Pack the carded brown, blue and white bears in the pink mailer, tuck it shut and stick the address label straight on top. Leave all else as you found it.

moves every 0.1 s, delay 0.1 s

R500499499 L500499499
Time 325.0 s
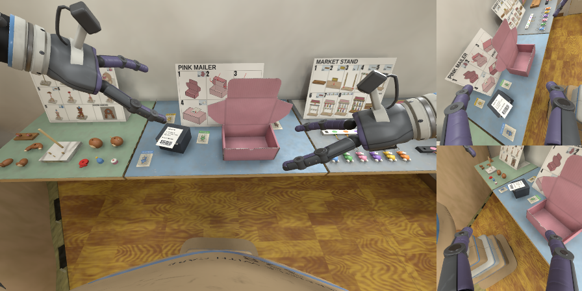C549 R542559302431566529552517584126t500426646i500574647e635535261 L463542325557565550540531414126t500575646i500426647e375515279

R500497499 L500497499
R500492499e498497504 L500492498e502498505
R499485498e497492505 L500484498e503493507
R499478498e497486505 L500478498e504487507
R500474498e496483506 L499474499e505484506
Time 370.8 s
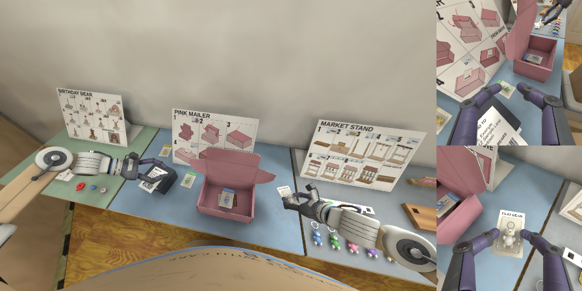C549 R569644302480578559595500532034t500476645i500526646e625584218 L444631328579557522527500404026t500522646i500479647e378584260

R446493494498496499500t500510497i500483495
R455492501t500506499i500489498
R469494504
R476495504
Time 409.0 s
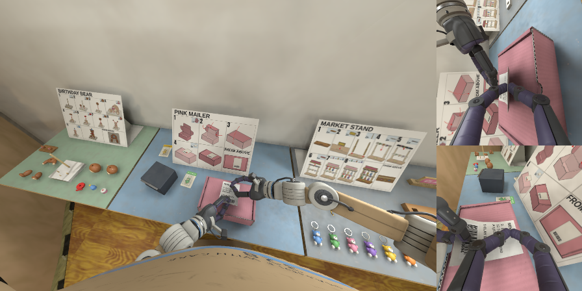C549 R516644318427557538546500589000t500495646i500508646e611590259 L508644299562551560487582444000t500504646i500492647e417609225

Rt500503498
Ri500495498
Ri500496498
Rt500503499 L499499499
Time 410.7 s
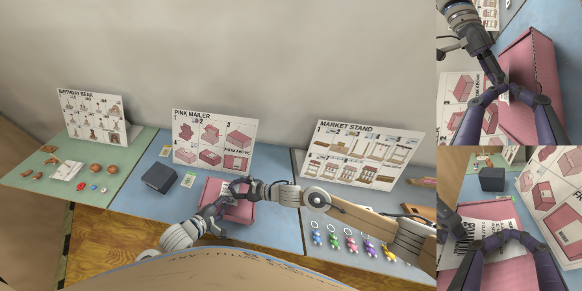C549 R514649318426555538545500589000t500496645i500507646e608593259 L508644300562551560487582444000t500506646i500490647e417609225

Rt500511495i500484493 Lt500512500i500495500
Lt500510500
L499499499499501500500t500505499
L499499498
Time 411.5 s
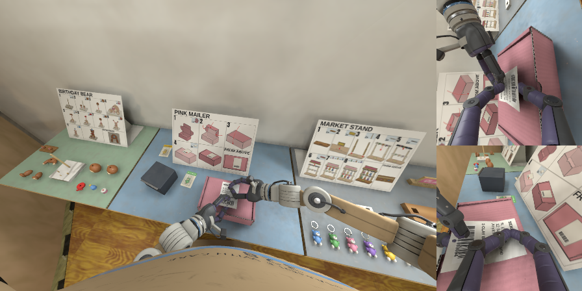C549 R514649318426555538545500589000t500496645i500507646e608593259 L508644299562552559487581443019t500520646i500484647e417609226

L498498495t500498500
L499499494t500498500
L499499494t500498500
L499499494
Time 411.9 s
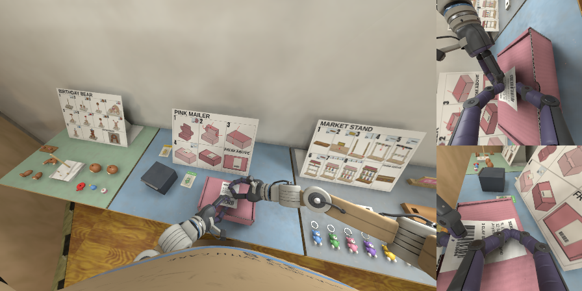C549 R514649318426555538545500589000t500496645i500507646e608593259 L507644299562552559487581443016t500517646i500484647e416609225

L499498494t500498499
L499498494
L499498494
L498498494
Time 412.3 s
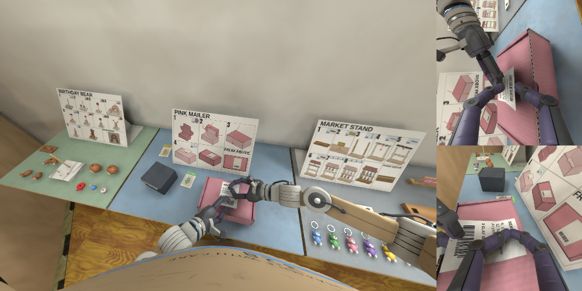C549 R514649318426555538545500589000t500496645i500507646e608593259 L507644298562552559487581443015t500516646i500484647e416609224

L498498493
hold
L499498493
L498497489
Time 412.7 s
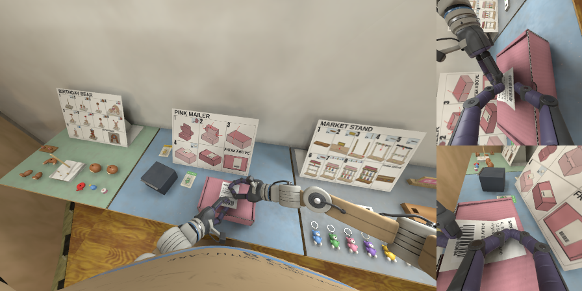C549 R514649318426555538545500589000t500496645i500507646e608593259 L507644297562552559487581443015t500516646i500484647e416609224

L497495485
L496493482t500500499
L496494486t500501500
L497496491
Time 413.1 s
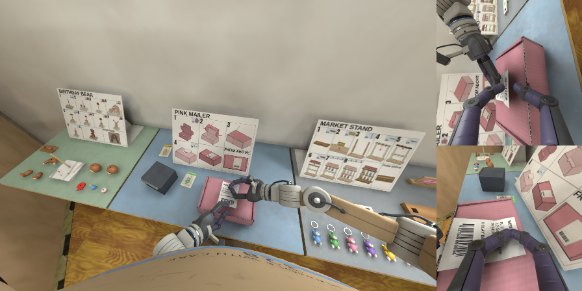C549 R514649318426555538545500589000t500496645i500507646e608593259 L506642292562552559486581443014t500515645i500484647e415608220

hold
hold
hold
hold
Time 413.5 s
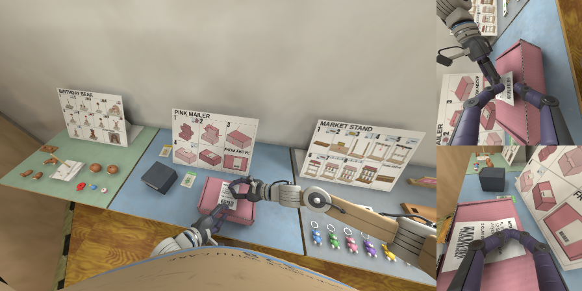C549 R514649318426555538545500589000t500496645i500507646e608593259 L506642290562552559486581443015t500516646i500484647e414607218

hold
L500500501
hold
hold
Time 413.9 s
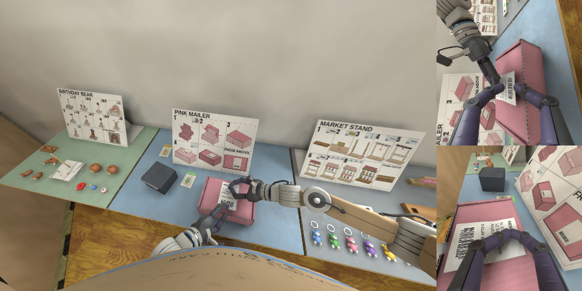C549 R514649318426555538545500589000t500496645i500507646e608593259 L506642291562552559486581443015t500516646i500484647e414607218

hold
R501500500 L486496504t500513501i500488500
R500492498 L471493508
R497489490 L457490511t500510500
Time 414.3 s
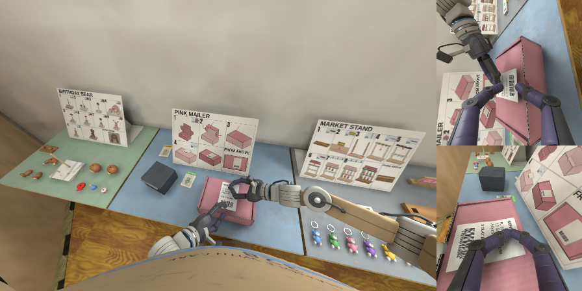C549 R514649318426556538545500589000t500496645i500507646e608593259 L504642291562552559486581443020t500519646i500482647e412607219

R494490481e506498495 L450489511i500495500
R494499478 L446488511
R496506483 L444488513
R499511490 L445488514
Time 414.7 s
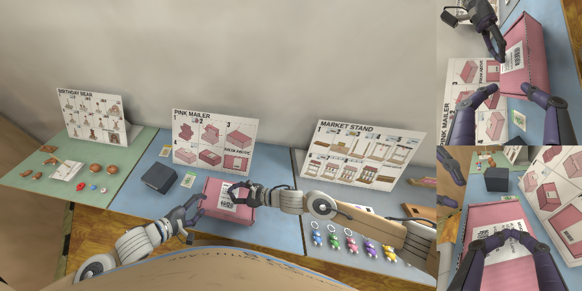C549 R513647311427557537546500589000t500496645i500507646e610592257 L482637297562552559486581443040t500529646i500472647e393600223

R501511496 L448488514
R501507498 L455489511
R501504498 L465491508
R501497498 L481496504
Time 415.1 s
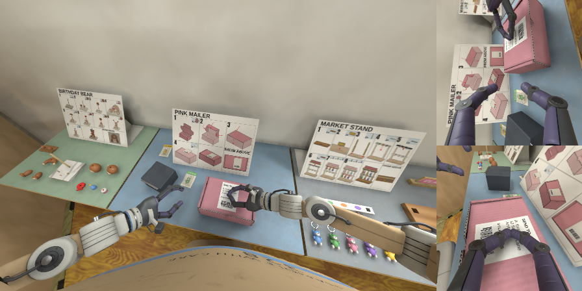C549 R513649310426556538546500589000t500496645i500507646e610594255 L462632302562552559486581443040t500529646i500472647e374585230

R500490497 L494498502
R497487488
R495492477t500509496i500486494
R495501474t500510495i500484492
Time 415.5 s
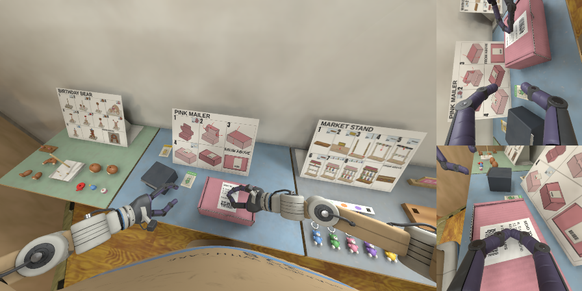C549 R512646307427557537546500589000t500496645i500507646e611593254 L459632303562552559486581443040t500529646i500472647e370580231

R496507481
R499511490
R501512496i500484493
hold
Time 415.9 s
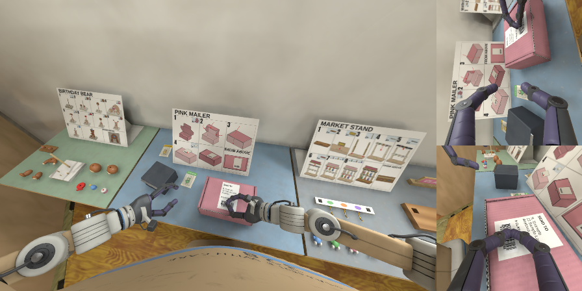C549 R510649301427557538546500589000t500496645i500507646e611595249 L459632303562552559487581443040t500529646i500472647e370580231

R502505498t500509496i500487494
Rt500510496i500484493
hold
Rt500510495 L500499499
hold
R501499499
R501488499
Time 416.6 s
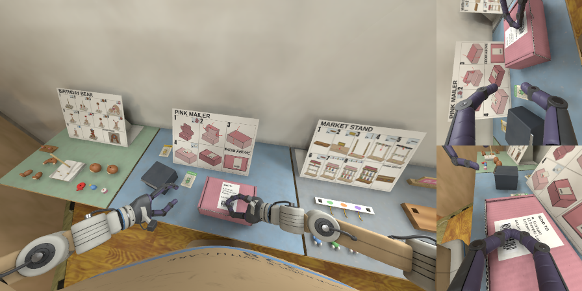C549 R510649301426556538546500589000t500496645i500507646e611595249 L459632303562552559487581443040t500529646i500472647e370580232

R506477497t500507496i500487494
R516470494t500497499i500498497
R529472491501500499500t500485501i500511500e530475495
R539477488502500499500t500482501i500516501e536468489
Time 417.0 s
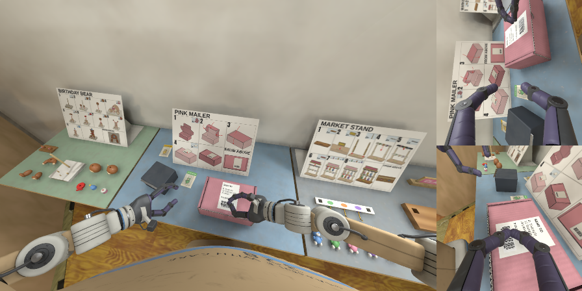C549 R513642299427557538546500589000t500495645i500507646e615592249 L459632303562552559487581443040t500529646i500472647e370580231

R545480486503499500500
R547481486503499500500
R547481486
R547481485502500500500
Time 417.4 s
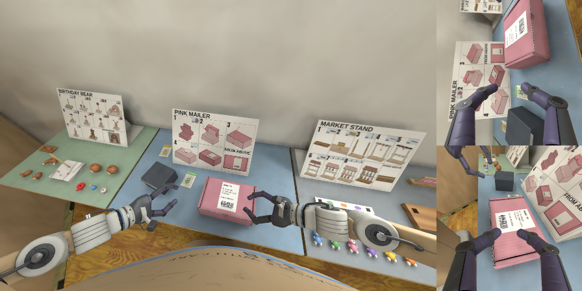C549 R530634295428557539545496589028t500477646i500522647e629578243 L459632303562552559487581443040t500529646i500472647e370580231

R542483487503500500500
R533486490
R522491493
R510495496
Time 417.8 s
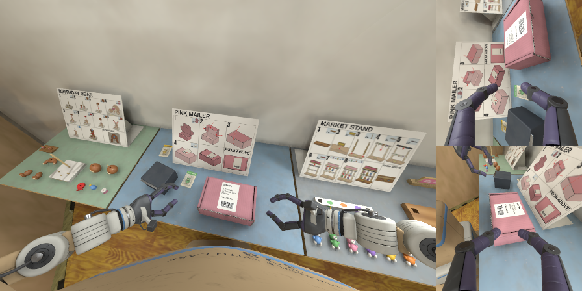C549 R547627290428556541545494589030t500477646i500523647e639559235 L459632303562552559486581443040t500529646i500472647e370580231

hold
hold
hold
hold
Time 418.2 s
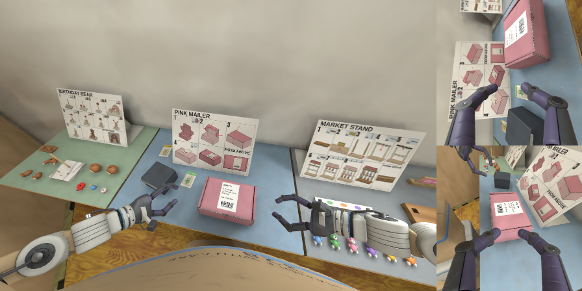C549 R550626289428556541545494589030t500477646i500523647e640556234 L459632303562552559486581443040t500529646i500472647e370580231

R500499499
hold
hold
hold
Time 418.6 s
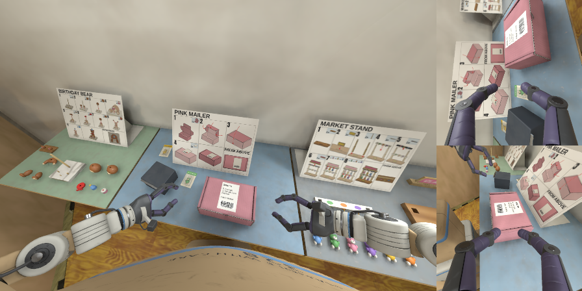C549 R550626289428556541545494589030t500477646i500523647e640556234 L459632303562552559486581443040t500529646i500472647e370580231

hold
hold
hold
hold
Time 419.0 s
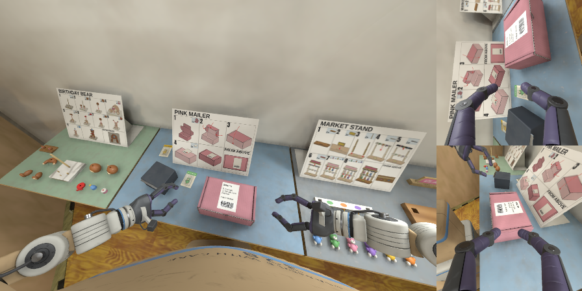C549 R550626289428556541545494589030t500477646i500523647e640556234 L459632303562552559486581443040t500529646i500472647e370580231

done
